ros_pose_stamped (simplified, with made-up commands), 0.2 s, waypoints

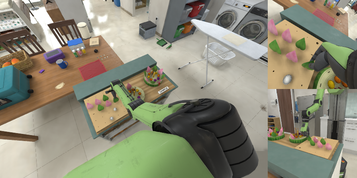R 556 -72 101, -34 8 -94, 94 7 -34, 0, tips 15 37 124, 17 54 125, 6 44 70, -10 40 62. Base. Head -28 58. Camera 111 -33 897, 47 -25 -85, -47 -88 0
pose: {position: {x: 0.5559, y: -0.0716, z: 0.1009}, orientation: {x: -0.677, y: -0.714, z: 0.090, w: 0.155}}
gripper: {position: 0.0000}
thumb: {thumb_x: 0.0150, thumb_y: 0.0373, thumb_z: 0.1238}
index: {index_x: 0.0168, index_y: 0.0542, index_z: 0.1254}
middle: {middle_x: 0.0061, middle_y: 0.0435, middle_z: 0.0702}
ring: {ring_x: -0.0099, ring_y: 0.0401, ring_z: 0.0620}
base: {forward: 0.0000, left: 0.0000, turn_left: 0.000}
head: {pan: -0.490, tilt: 1.011}

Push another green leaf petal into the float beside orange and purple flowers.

pose: {position: {x: 0.5560, y: -0.0717, z: 0.1208}, orientation: {x: -0.677, y: -0.714, z: 0.089, w: 0.154}}
thumb: {thumb_x: 0.0169, thumb_y: 0.0484, thumb_z: 0.1198}
index: {index_x: 0.0185, index_y: 0.0429, index_z: 0.1212}
middle: {middle_x: 0.0061, middle_y: 0.0435, middle_z: 0.0672}
ring: {ring_x: -0.0099, ring_y: 0.0401, ring_z: 0.0590}
